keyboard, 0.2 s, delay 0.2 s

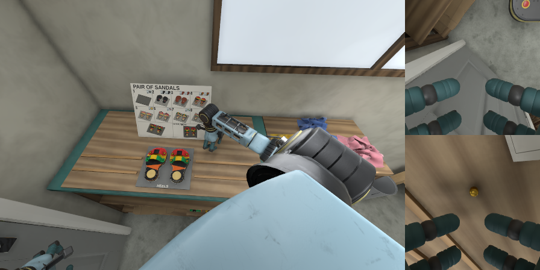R 65 653 416, 17 98 -11, 52 0 85, 21, tips 18 -19 109, 19 18 109, -19 19 109, -19 -19 109. L -428 603 -54, -11 98 13, 63 17 -76, 22, tips 19 19 109, 19 -19 109, -19 -19 109, -19 19 109. Base. Head -40 53. Camera 1565, 0 80 60, 100 0 0

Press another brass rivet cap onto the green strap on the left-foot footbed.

R> d1 f3 L> x1
